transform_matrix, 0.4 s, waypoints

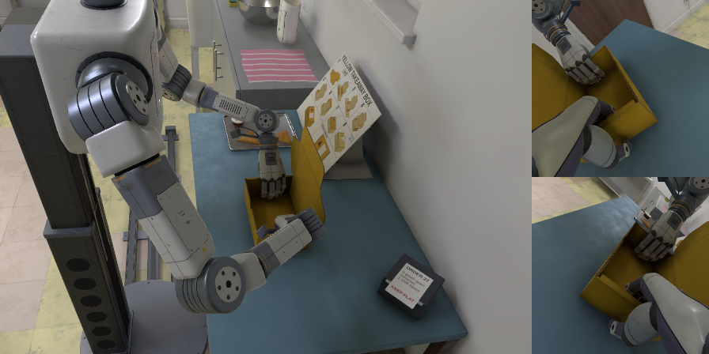R 431 -89 820, 0 0 -100, -6 100 0, 18, tips 16 30 124, 22 63 125, 4 62 124, -13 62 121, -27 64 109. L 417 135 819, 0 0 -100, -4 100 0, 16, tips 15 -33 123, 21 -63 125, 4 -64 124, -12 -65 121, -28 -72 109. Base. Camera 196 -828 1761, 17 73 -67, 99 -15 8
right matrix: -0.998 -0.058 -0.001 0.431 -0.058 0.998 -0.005 -0.089 0.001 -0.005 -1.000 0.820; gripper: 0.018; thumb: 0.016 0.030 0.124; index: 0.022 0.063 0.125; middle: 0.004 0.062 0.124; ring: -0.013 0.062 0.121; little: -0.027 0.064 0.109
left matrix: -0.999 -0.041 0.002 0.417 -0.041 0.999 0.002 0.135 -0.002 0.002 -1.000 0.819; gripper: 0.016; thumb: 0.015 -0.033 0.123; index: 0.021 -0.063 0.125; middle: 0.004 -0.064 0.124; ring: -0.012 -0.065 0.121; little: -0.028 -0.072 0.109
base: 0.000 0.000 0.000

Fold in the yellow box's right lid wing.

right matrix: -0.998 -0.058 -0.001 0.431 -0.058 0.998 -0.006 -0.089 0.001 -0.006 -1.000 0.820; gripper: 0.028; thumb: 0.015 0.025 0.124; index: 0.021 0.068 0.125; middle: 0.004 0.068 0.125; ring: -0.013 0.069 0.121; little: -0.027 0.071 0.109
left matrix: -0.999 -0.033 -0.002 0.417 -0.033 0.999 0.000 0.135 0.002 0.000 -1.000 0.819; gripper: 0.025; thumb: 0.015 -0.027 0.125; index: 0.021 -0.067 0.125; middle: 0.004 -0.066 0.124; ring: -0.012 -0.067 0.122; little: -0.027 -0.069 0.109
